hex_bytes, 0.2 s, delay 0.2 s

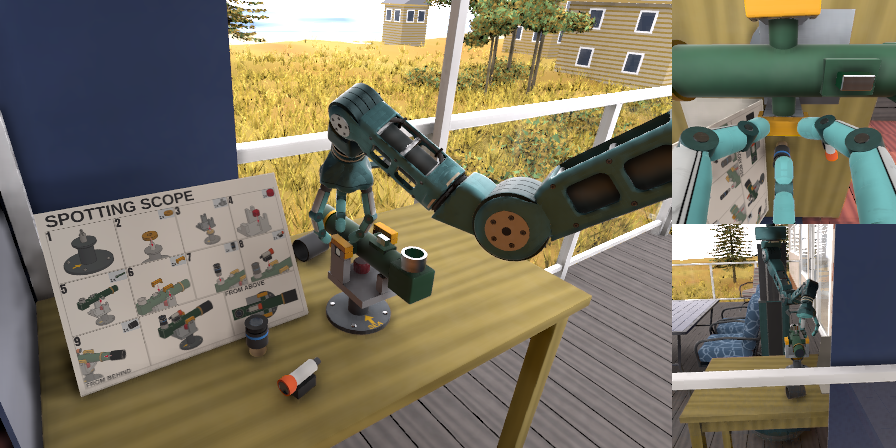R 24 378 706, -3 100 -2, 6 -2 -100, 36, tips 0 -24 152, 20 12 153, -27 16 154. Base. Camera 589, 2 46 89, 100 -4 0

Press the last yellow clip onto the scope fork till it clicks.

7F77FC807800800800C03800800800800800800800800800800800800
